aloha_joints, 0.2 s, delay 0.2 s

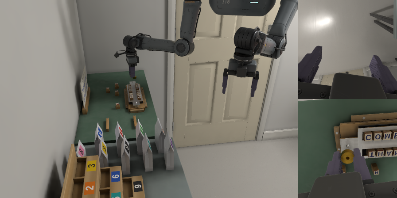R joints 12 -1 103 98 -69 -102 -156, 106 -592 98, 0 0 -100, 85 52 0, 25. L joints 34 -14 -17 78 -3 -114 25, 565 29 291, 0 0 -100, 0 -100 0, 94. Torso joints 670. Base. Camera 1543 -15 773, -83 -27 -48, -30 95 -2
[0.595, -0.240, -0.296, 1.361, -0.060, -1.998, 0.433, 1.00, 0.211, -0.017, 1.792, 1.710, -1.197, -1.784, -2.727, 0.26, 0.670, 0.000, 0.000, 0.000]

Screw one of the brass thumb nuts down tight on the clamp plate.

[0.594, -0.240, -0.296, 1.362, -0.060, -1.998, 0.433, 1.00, 0.168, -0.018, 1.755, 1.680, -1.195, -1.740, -2.685, 0.16, 0.670, 0.000, 0.000, 0.000]
